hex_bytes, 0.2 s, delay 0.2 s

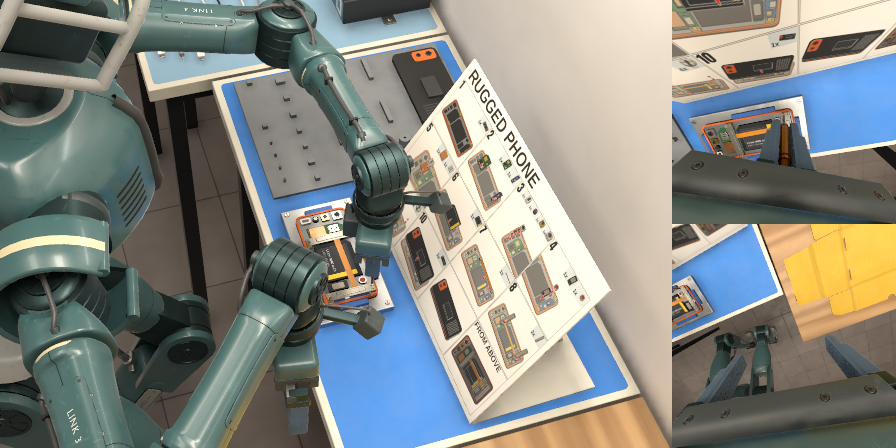R -24 1106 624, 0 100 0, 14 0 -99, 110. L 86 1280 912, 0 100 0, -13 1 -99, 12. Base. Camera 1360, 2 79 61, 100 -2 0

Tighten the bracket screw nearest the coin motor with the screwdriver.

8008008008008008000008008008007FB803DA8FFF800800800
